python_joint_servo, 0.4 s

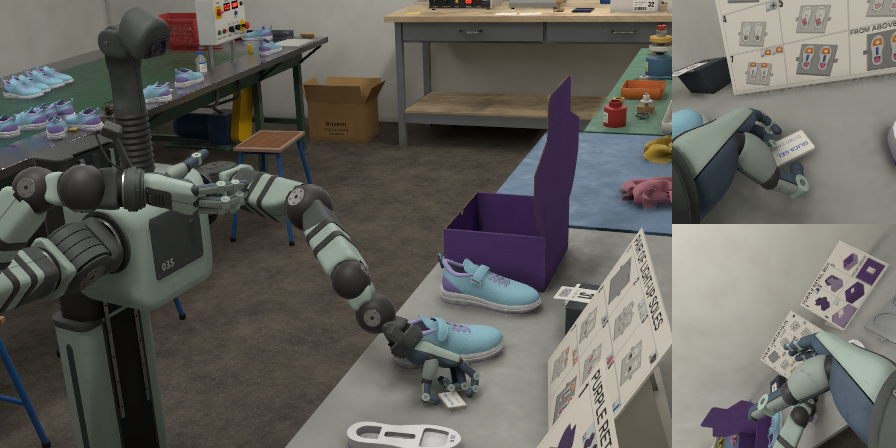R joints 140 83 91 116 45 -15 46, 455 -247 454, 34 93 15, 90 -27 -35, 81, tips 13 -10 103, 18 89 104, 3 90 105, -11 90 102. L joints 97 -12 48 44 46 13 34, 715 -14 0, 42 -41 -81, -70 -72 0, 32, tips 13 -9 91, 13 -69 92, 5 -37 61, -8 -34 56. Torso joints 633. Base. Camera 1301 -1295 843, -50 80 -34, 86 51 -6
right.servo_j([2.442, 1.454, 1.593, 2.029, 0.794, -0.254, 0.804])
right.gripper.move(0.081)
right.move_thumb(0.013, -0.010, 0.103)
right.move_index(0.018, 0.089, 0.104)
right.move_middle(0.003, 0.090, 0.105)
right.move_ring(-0.011, 0.090, 0.102)
left.servo_j([1.695, -0.211, 0.840, 0.764, 0.811, 0.221, 0.592])
left.gripper.move(0.032)
left.move_thumb(0.013, -0.009, 0.091)
left.move_index(0.013, -0.069, 0.092)
left.move_middle(0.005, -0.037, 0.061)
left.move_ring(-0.008, -0.034, 0.056)
torso.move(0.633)
base.move(0.000, 0.000, 0.000)

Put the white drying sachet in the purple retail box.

right.servo_j([2.444, 1.454, 1.594, 2.030, 0.796, -0.255, 0.805])
left.servo_j([1.701, -0.209, 0.845, 0.777, 0.814, 0.224, 0.599])
left.gripper.move(0.023)
left.move_thumb(0.013, -0.015, 0.091)
left.move_index(0.013, -0.062, 0.092)
left.move_middle(0.005, -0.037, 0.063)
left.move_ring(-0.008, -0.034, 0.055)
